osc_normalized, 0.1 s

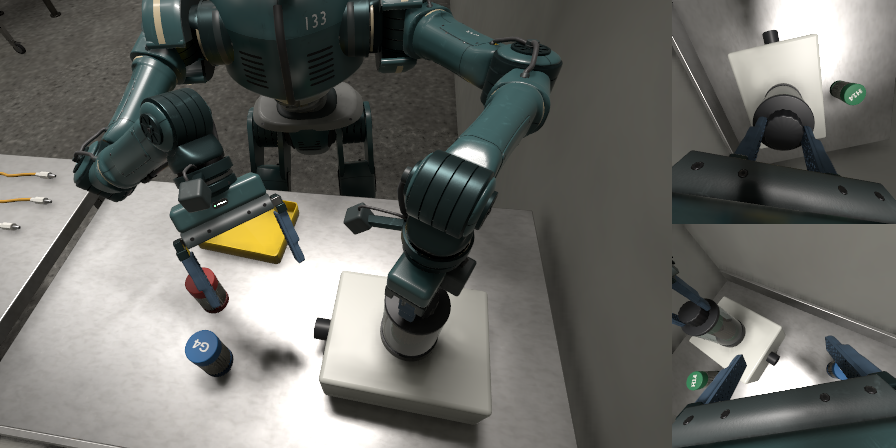R 558 -17 283, 54 31 -78, 51 -86 0, 110. L 580 194 253, -1 0 -100, -81 59 1, 48. Base. Camera 787 110 711, -58 -4 -81, 1 100 -6

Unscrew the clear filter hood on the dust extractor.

[0.000, 0.000, 0.000, 0.000, 0.000, 0.000, -1.00, 0.000, 0.000, 0.000, 0.001, -0.003, 0.327, 0.31, 0.000, 0.000, 0.000]
